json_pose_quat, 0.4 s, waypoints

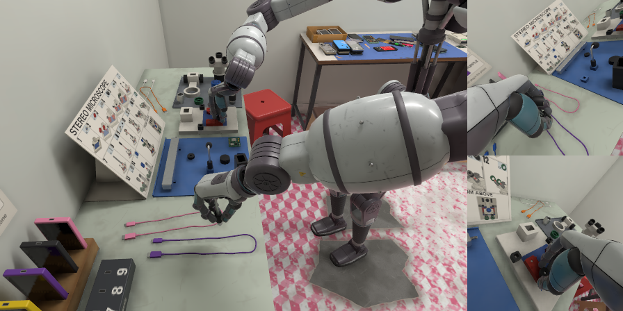R 629 -240 862, 0 0 -100, 21 -98 0, 20, tips 20 36 154, 34 75 155, 10 77 154. L 778 271 913, 0 0 -100, -78 63 0, 5, tips 22 -44 152, 33 -69 154, 9 -71 154. Base. Camera 881 694 1478, -24 -72 -65, -95 32 -1
{"right": {"position": [0.629, -0.240, 0.862], "rotation": [0.001, 0.994, 0.105, 0.001], "gripper": 0.020, "thumb": [0.020, 0.036, 0.154], "index": [0.034, 0.075, 0.155], "middle": [0.010, 0.077, 0.154]}, "left": {"position": [0.778, 0.271, 0.913], "rotation": [0.000, -0.432, 0.902, -0.001], "gripper": 0.005, "thumb": [0.022, -0.044, 0.152], "index": [0.033, -0.069, 0.154], "middle": [0.009, -0.071, 0.154]}, "base": [0.000, 0.000, 0.000]}

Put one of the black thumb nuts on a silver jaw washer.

{"right": {"position": [0.630, -0.240, 0.862], "rotation": [-0.002, 0.919, 0.394, -0.001], "gripper": 0.034, "thumb": [0.021, 0.030, 0.154], "index": [0.034, 0.084, 0.154], "middle": [0.010, 0.084, 0.154]}, "left": {"gripper": 0.000, "thumb": [0.027, -0.068, 0.143], "index": [0.030, -0.054, 0.148], "middle": [0.008, -0.059, 0.148]}}
